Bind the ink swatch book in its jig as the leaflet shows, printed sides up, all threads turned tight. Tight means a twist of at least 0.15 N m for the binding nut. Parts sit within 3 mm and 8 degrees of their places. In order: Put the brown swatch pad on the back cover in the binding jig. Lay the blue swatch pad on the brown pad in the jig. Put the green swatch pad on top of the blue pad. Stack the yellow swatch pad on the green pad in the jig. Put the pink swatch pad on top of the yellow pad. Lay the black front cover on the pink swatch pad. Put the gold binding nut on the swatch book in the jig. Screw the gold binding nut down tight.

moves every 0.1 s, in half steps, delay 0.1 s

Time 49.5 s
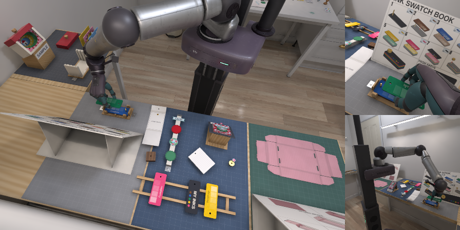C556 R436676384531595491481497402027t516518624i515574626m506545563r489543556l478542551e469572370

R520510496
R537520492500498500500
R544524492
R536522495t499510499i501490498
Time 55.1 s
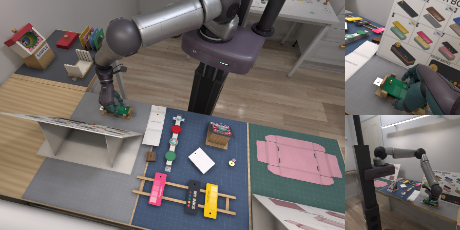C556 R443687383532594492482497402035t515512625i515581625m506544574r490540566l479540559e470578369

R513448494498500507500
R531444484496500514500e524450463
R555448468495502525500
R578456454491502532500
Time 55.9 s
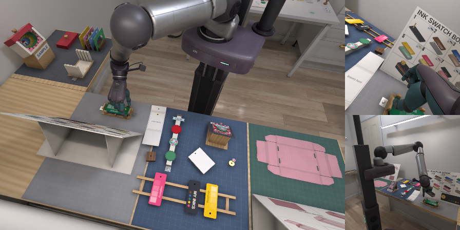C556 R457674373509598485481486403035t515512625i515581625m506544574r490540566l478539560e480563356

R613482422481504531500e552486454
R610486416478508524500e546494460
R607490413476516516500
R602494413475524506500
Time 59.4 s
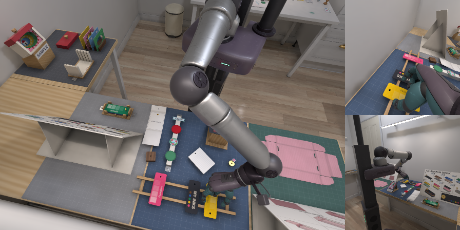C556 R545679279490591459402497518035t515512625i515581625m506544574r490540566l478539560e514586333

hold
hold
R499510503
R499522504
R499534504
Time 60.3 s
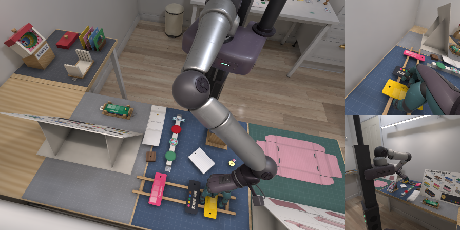C556 R545687279490591459402497518035t515512625i515581625m506544574r490540566l478539560e516591333

R499518503
hold
hold
hold
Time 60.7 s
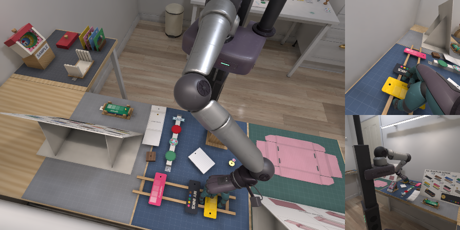C556 R545689279490591459402497518035t515512625i515581625m506544574r490540566l478539560e517592333

Rt500505500i500495500
hold
Ri500495500
Rt500504500i500495500
Rt500504500
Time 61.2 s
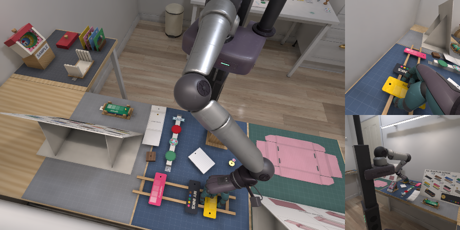C556 R545689279490591459402497518028t515517625i515575626m506544574r490540566l478539560e517592333

Rt500502500i500498500
Rt500506499i501494499m500500498r500500499l501500499
Rt500509498i501491498m500500497r500500497l501500497
Rm500500497
Rt500511498i500490498m500500497r500500497
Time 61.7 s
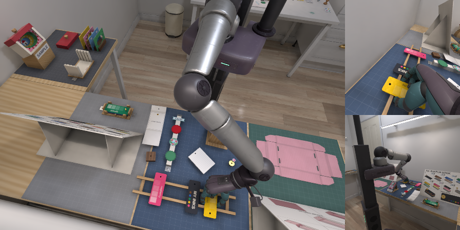C556 R545689279490591459402497518026t515518624i515574625m506544572r490540564l479539557e517592333

Ri501490499m500500497r500500497l501501497
Rm500500497
Rt501510499m500500497r500500497
Rm500500497r500501497l500500498
hold
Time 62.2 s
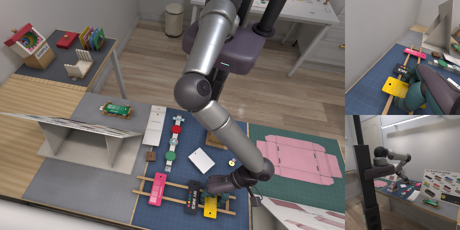C556 R545689279490591459402497518026t515518624i515574626m506544567r490540560l479540554e517592333

R499492503m500500497r500501497l500500498
R499478503
R489464512498494501500
R475456527497484503500m500501498r500501499l500501499
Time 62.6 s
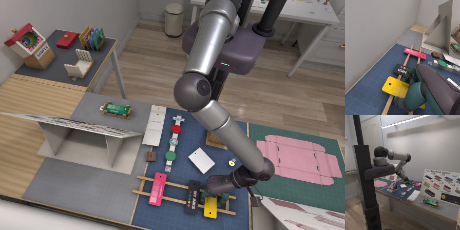C556 R545688279490591459402497518026t515518624i515574626m506544564r490541557l479540552e516590333

R455458548494470508500
R437462564494460513500e424446526
R423470579493454519500r499501499l500501499
R416474590495452523500
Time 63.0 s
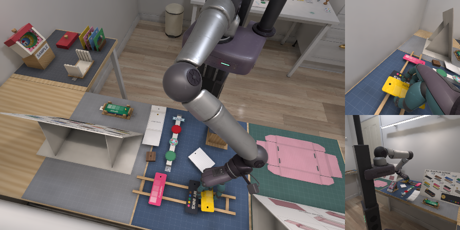C556 R537681286493589455400493502027t515518624i515574626m506545563r490542557l478541551e505581336

R414478597496450527500
R414480599499450530500
R415482601502452533500
R415484601507452534500e469456522
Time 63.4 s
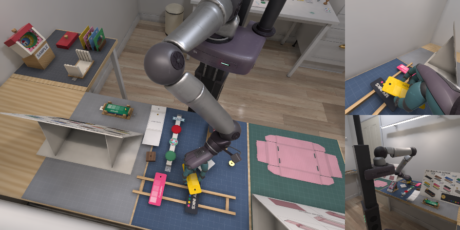C556 R523677301493587451406477474027t515518624i515574626m506545563r489542556l478542551e497572341

R417484602510452532500
R419484602512452532500
R422486603514454531500
R424486602516454531500
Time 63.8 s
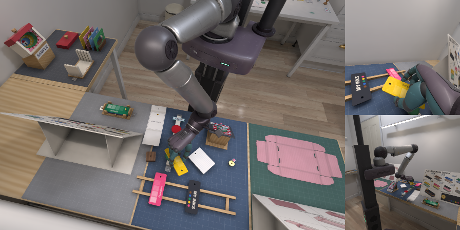C556 R510675317490588453423463448027t515518624i515574626m506545563r489542556l478542551e493565344

R426486602517454528500
R427488601517454526500
R426488602519456526500
R424488602519458526500
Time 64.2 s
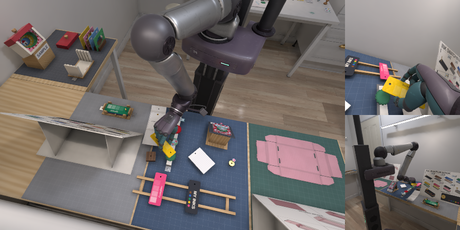C556 R497673334487590458446458427027t515518624i515574626m506545563r489542556l478542551e491561346

R422490603520458523500
R419490602521460519500
R412492600523462512500
R408494599525466505500
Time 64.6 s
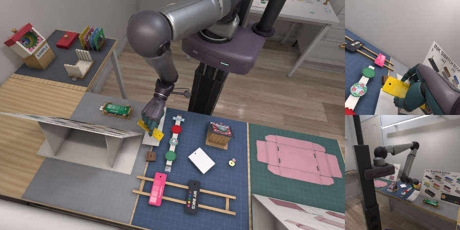C556 R484672350485593465470462412027t515518624i515574626m506545563r489542556l478542551e489561348

R400496595523474495500t502510498i500490498r500501500e473498526
R393498591522484484500e466498532
R389500586521492474500e462504538
R387502578519494469500e457512543
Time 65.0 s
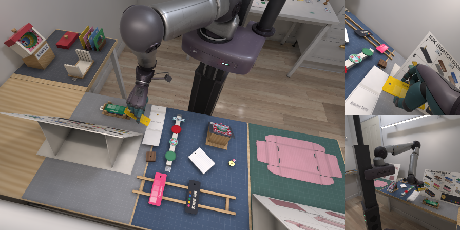C556 R468671366492597476482475405027t516518624i514574625m506545563r490543556l478542551e483561353

R389504572516496463500
R390508563514496460500
R396510556514496458500
R403512550512496458500t500510499
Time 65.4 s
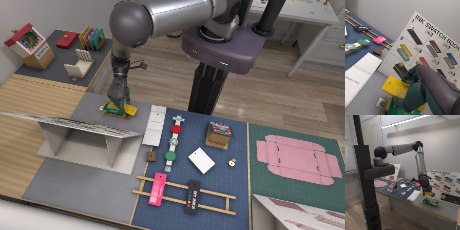C556 R450673377514598484481487403027t517518624i514574625m506545563r490543556l478542551e475565362

R417514541509498463500
R436518531507498470500
R460514519505498482500
R480510509503500491500t499511499
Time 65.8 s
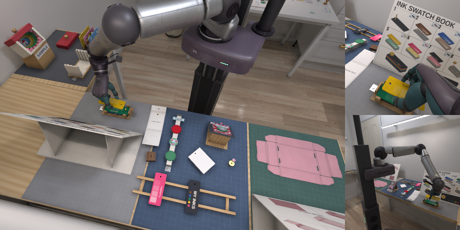C556 R437675384534593490481496402027t517517624i514574625m506545563r490543556l478542551e468573371

hold
hold
hold
R503498501
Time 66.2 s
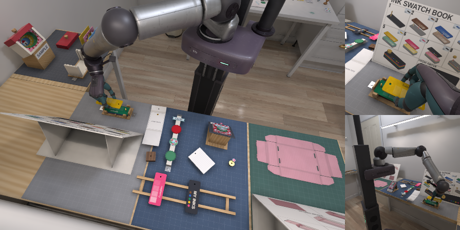C556 R435676385537593491481498402027t515518625i514574625m506545563r490543556l478542551e468574372

hold
hold
R504498499
R506498498
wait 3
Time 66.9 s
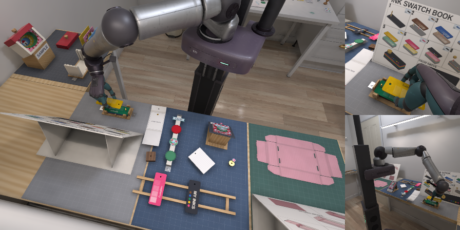C556 R436676385536593491481498402027t515518625i514574625m506545563r490543556l478542551e468574372

hold
R520508498497498499500
R536518495497496499500
R542524493497494499500
R535522493
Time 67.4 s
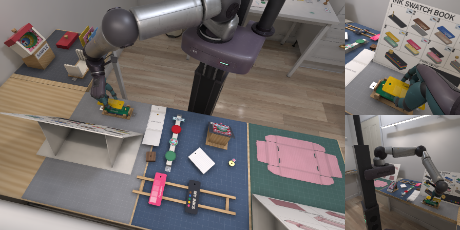C556 R439678384537592490482497402027t515518625i514574625m506545563r490543556l478542551e469574371

R522518497t499510498i502490498
R512514498
R506512500
R503510501
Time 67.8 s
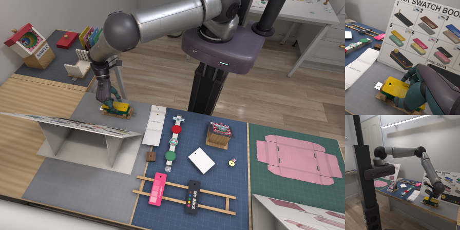C556 R442681383537592490483496401027t514517624i515574625m506545563r490543556l478542551e469576370

R503508501
R503508501
hold
Rt502511499i501491499
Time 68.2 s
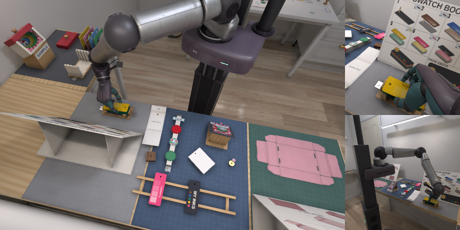C556 R442682383537592490483497401027t514517624i515573625m506545563r490543556l478542551e469577371

hold
hold
hold
R501498497
